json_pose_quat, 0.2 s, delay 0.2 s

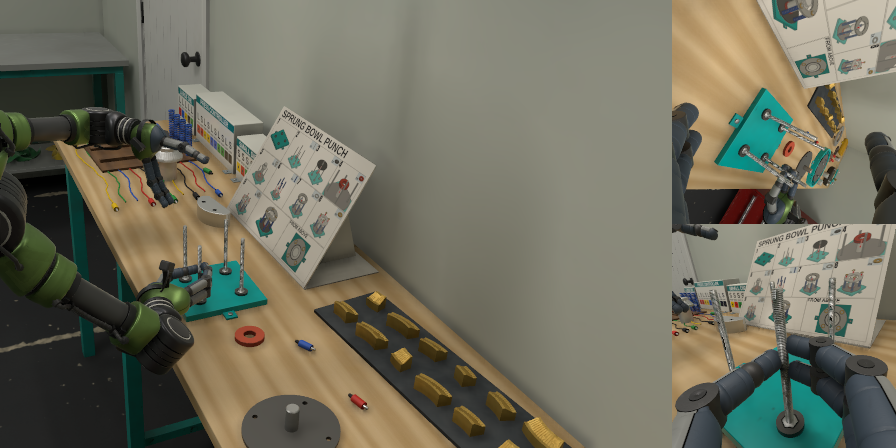R 437 -62 86, 77 64 1, 64 -77 0, 2, tips 0 -10 145, 12 9 146, -12 9 146. L 493 195 166, 50 -62 -61, 43 -43 79, 126, tips 0 75 145, 12 -74 147, -12 -74 147. Base. Camera 50 -1178 783, 47 76 -44, 87 -49 9
{"right": {"position": [0.437, -0.062, 0.086], "rotation": [0.241, -0.663, -0.240, -0.667], "gripper": 0.002, "thumb": [0.000, -0.010, 0.145], "index": [0.012, 0.009, 0.146], "middle": [-0.012, 0.009, 0.146]}, "left": {"position": [0.493, 0.195, 0.166], "rotation": [0.422, 0.836, 0.325, 0.132], "gripper": 0.126, "thumb": [0.000, 0.075, 0.145], "index": [0.012, -0.074, 0.147], "middle": [-0.012, -0.074, 0.147]}, "base": [0.000, 0.000, 0.000]}

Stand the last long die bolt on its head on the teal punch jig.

{"right": {"position": [0.436, -0.062, 0.085], "gripper": 0.006, "thumb": [0.000, -0.013, 0.145], "index": [0.012, 0.011, 0.146], "middle": [-0.012, 0.011, 0.146]}}
